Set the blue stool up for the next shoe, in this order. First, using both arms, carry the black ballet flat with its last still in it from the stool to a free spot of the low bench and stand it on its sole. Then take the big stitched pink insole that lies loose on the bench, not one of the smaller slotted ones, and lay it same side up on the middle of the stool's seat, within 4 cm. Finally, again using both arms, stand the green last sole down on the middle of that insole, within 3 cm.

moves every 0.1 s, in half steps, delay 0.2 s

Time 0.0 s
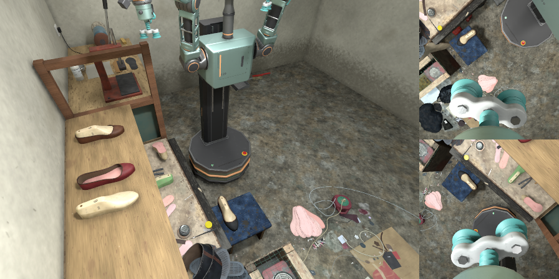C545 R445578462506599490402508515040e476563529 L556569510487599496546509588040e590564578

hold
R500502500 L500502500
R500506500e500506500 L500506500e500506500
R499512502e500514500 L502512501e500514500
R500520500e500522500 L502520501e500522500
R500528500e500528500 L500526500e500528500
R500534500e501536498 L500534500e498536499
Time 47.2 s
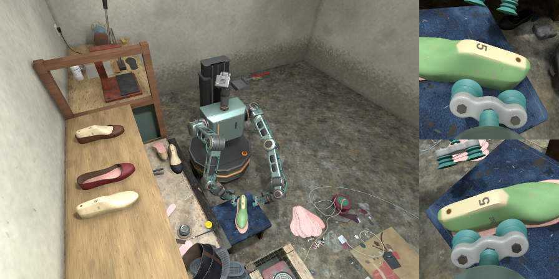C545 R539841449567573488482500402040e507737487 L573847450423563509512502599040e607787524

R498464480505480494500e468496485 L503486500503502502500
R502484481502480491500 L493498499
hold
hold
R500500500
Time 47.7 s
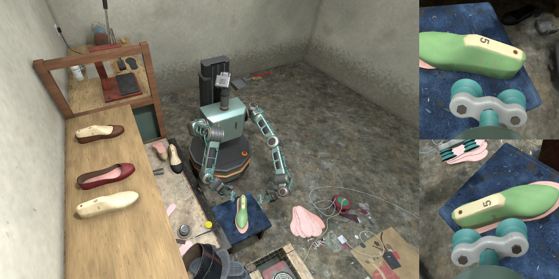C545 R535829448566575491483504402040e504727491 L579842449425565507511501599040e610782524

hold
hold
hold
hold
hold
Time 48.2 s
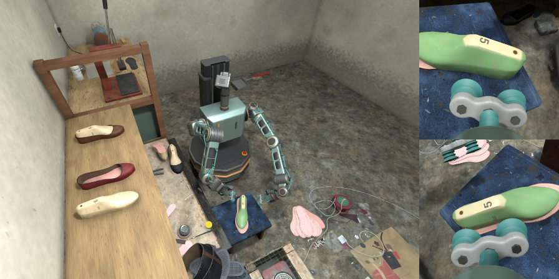C545 R536829448566575492484504401040e504728491 L579842449424565507511501599040e610783524

hold
hold
R500500500
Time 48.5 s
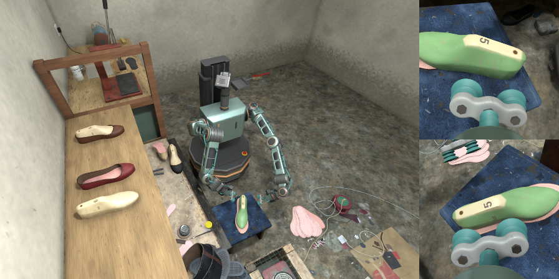C545 R536829448566575492484504401040e504728491 L579842449424565507511501599040e610783524

hold
hold
hold
hold
hold
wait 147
done
